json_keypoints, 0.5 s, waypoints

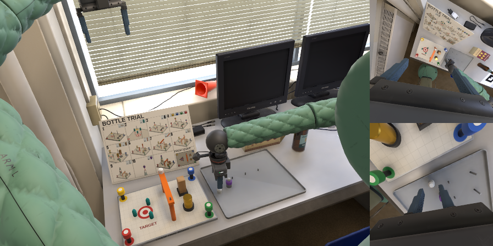R 707 -155 802, 1 0 -100, 92 -38 0, 37. L 897 103 1414, 0 0 -100, 0 -100 0, 110. Base. Camera 67 251 1585, 77 -34 -54, -46 -88 -10
{"right": {"points": [706.3, -155.2, 922.4, 680.8, -143.9, 802.3, 733.1, -165.6, 802.5]}, "left": {"points": [897.1, 102.9, 1534.3, 897.0, 38.2, 1414.1, 897.0, 168.2, 1414.5]}, "base": [0.0, 0.0, 0.000]}

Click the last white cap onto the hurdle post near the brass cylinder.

{"right": {"points": [706.8, -155.8, 874.7, 681.2, -144.6, 754.6, 733.7, -165.8, 754.8]}, "left": {"points": [897.5, 103.9, 1534.0, 897.3, 39.2, 1413.9, 897.3, 169.2, 1414.1]}, "base": [0.0, 0.0, -0.001]}
